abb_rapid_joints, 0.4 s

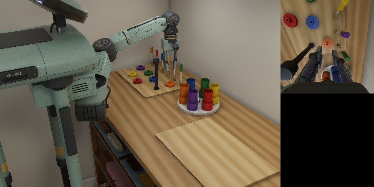R joints -66 104 78 70 -100 -106 -87, 743 296 124, 0 0 -100, 98 -17 0, 30. Torso joints 611. Base. Camera -38 -1025 747, 37 81 -45, 90 -43 -3
MoveAbsJ [-66.4,104.4,78.2,70.4,-100.3,-105.6,-87.0], vmax, fine, tool0;
g_MoveTo 30.2;
Set_torso [611.2];
Set_base [0.0,0.0,0.0];

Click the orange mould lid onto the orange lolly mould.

MoveAbsJ [-67.6,100.5,79.5,74.1,-97.3,-102.7,-88.2], vmax, fine, tool0;
Set_base [-0.1,0.0,0.0];
